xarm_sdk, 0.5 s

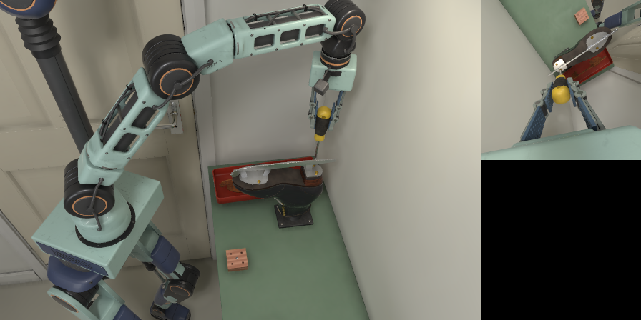R 480 365 1197, 1 1 -100, -99 -16 -1, 32. Base. Camera 539 -384 1891, -23 61 -76, 94 35 0
arm.set_servo_cartesian([479.7, 365.4, 1196.7, -179.2, 0.5, -80.8])
arm.set_gripper_position(195)
base.move(0.0, 0.0, 0.0)

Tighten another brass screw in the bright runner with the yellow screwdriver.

arm.set_servo_cartesian([479.7, 365.4, 1194.7, -179.2, 1.0, -108.6])
arm.set_gripper_position(1)
base.move(-0.1, -0.1, 0.0)
